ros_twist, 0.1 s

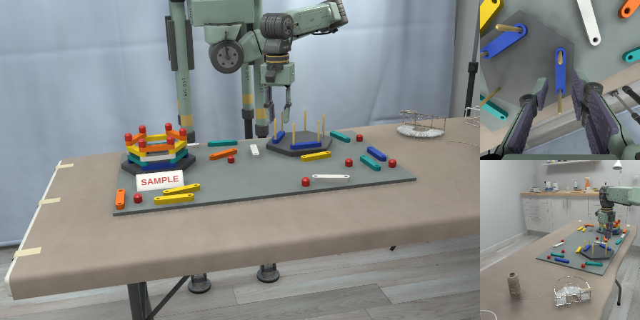R 544 93 96, 0 0 -100, -51 -86 0, 33. Base. Camera 1828 -242 470, -92 16 -36, 18 98 -4

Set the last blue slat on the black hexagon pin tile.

twist: {linear: {x: 0.038, y: 0.061, z: 0.115}, angular: {x: 0.01, y: -0.02, z: 0.09}}
gripper: {position: 0.033}
cmd_vel: {linear: {x: 0.000, y: 0.000}, angular: {z: 0.00}}
